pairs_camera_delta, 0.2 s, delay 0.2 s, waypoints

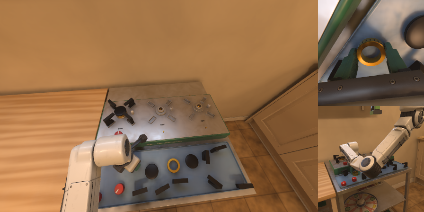R -120 250 471, 1 59 81, 83 45 -33, 55. Base. Head 10 54. Camera 1328, 0 -59 -81

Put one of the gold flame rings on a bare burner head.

position x=+0 y=-12 z=-16 rotation rx=-0.1 ry=+0.5 rz=+0.6 grip=-10 | base forward=+0 left=+0 turn_left=+0.0
